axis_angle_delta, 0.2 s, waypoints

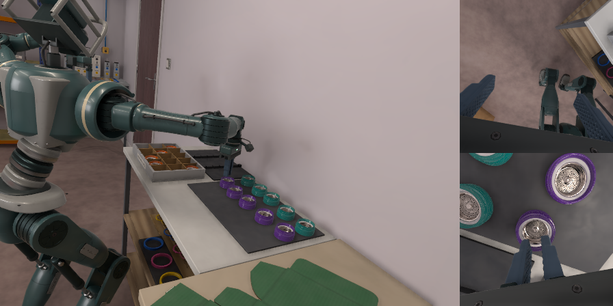R 441 -464 64, 0 0 -100, -100 -2 0, 15. L 358 302 301, 0 0 -100, 0 -100 0, 110. Base. Camera -597 -900 499, 88 37 -30, 43 -89 15

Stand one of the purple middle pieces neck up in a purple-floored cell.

right position: 0.0 -0.4 -1.5; rotation: 0.77 -0.63 0.12 0.2
left position: 0.0 0.0 0.0
base: 0.0 0.0 0.0
